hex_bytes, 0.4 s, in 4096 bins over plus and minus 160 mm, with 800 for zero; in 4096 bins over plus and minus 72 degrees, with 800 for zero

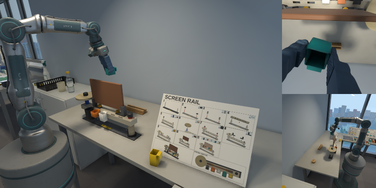R -222 225 1114, 20 97 15, -58 0 81, 43. Base. Camera 588, -2 34 94, 100 7 0

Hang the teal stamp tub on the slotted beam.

BAF4807697B57F46F390C800800800
